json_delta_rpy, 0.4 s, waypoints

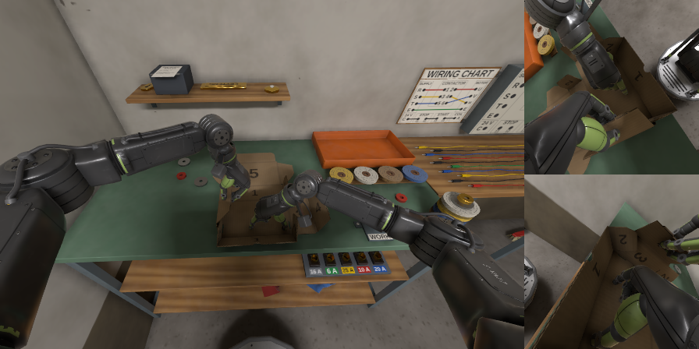R 457 -37 14, 0 1 -100, 7 100 1, 66, tips 17 -9 123, 15 99 125, 6 44 75, -10 40 66, -21 39 60. L 496 82 125, -4 47 -88, -9 88 47, 0, tips 15 -39 124, 23 -51 125, 3 -52 125, -10 -43 56, -22 -42 51. Base. Camera 103 -5 594, 72 -3 -69, -5 -100 0

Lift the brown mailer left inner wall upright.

{"right": {"position": {"x": -4.4, "y": -2.7, "z": -16.8}, "rotation": {"roll": -2.1, "pitch": 0.9, "yaw": 0.2}, "grip": 0.53, "thumb": {"thumb_x": 1.2, "thumb_y": 1.9, "thumb_z": 0.9}, "index": {"index_x": 3.0, "index_y": -8.0, "index_z": 2.0}, "middle": {"middle_x": 0.1, "middle_y": -0.5, "middle_z": -0.2}, "ring": {"ring_x": -0.1, "ring_y": -0.5, "ring_z": 0.5}, "little": {"little_x": 0.5, "little_y": 0.2, "little_z": -0.3}}, "left": {"position": {"x": 2.1, "y": 13.5, "z": 0.2}, "rotation": {"roll": -3.8, "pitch": -0.5, "yaw": 0.0}, "thumb": {"thumb_x": 0.2, "thumb_y": -1.2, "thumb_z": -0.6}, "index": {"index_x": 0.2, "index_y": 0.2, "index_z": -0.4}, "middle": {"middle_x": 0.8, "middle_y": 0.7, "middle_z": -0.5}, "ring": {"ring_x": -0.3, "ring_y": 0.6, "ring_z": 0.7}, "little": {"little_x": 0.7, "little_y": 0.0, "little_z": 0.7}}, "base": {"forward": 0.0, "left": -0.1, "turn_left": 0.0}}
